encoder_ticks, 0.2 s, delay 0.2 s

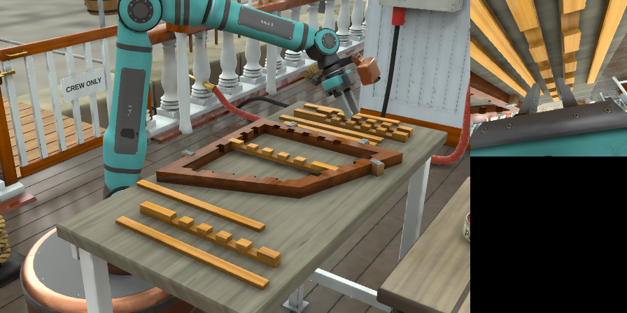R joints -24 4 105 -29 53 63, 732 208 55, 47 -21 -86, 41 91 0, 36. Camera 742 -1417 625, -20 89 -41, 98 22 -1
1771,2091,3240,1718,2654,2760,36

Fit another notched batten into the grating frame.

1772,2094,3249,1715,2643,2766,36
